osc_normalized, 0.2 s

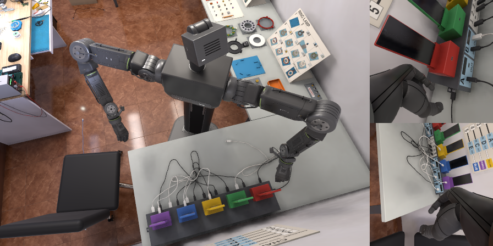R 337 -340 966, 39 -18 -90, 42 91 0, 15, tips 13 20 105, 13 59 105, 6 37 62, -8 34 55, -18 33 50. L 283 538 940, -1 26 -97, -100 6 2, 16, tips 13 -19 105, 13 -59 106, 6 -37 62, -8 -34 55, -18 -33 50. Base. Camera 585 119 2103, -36 -12 -93, -30 95 -1

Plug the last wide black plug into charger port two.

[0.000, 0.000, 0.000, 0.000, 0.000, 0.000, 0.62, 0.000, 0.000, 0.000, 0.000, 0.000, 0.000, 0.000, 0.000, 0.000, 0.000, 0.000, 0.000, 0.000, 0.000, 0.000, 0.040, 0.107, -0.102, -0.154, -0.025, 0.267, 0.60, 0.000, 0.000, 0.000, 0.000, 0.000, 0.000, 0.000, 0.000, 0.000, 0.000, 0.000, 0.000, 0.000, 0.000, 0.000, 0.000, 0.000, 0.000]
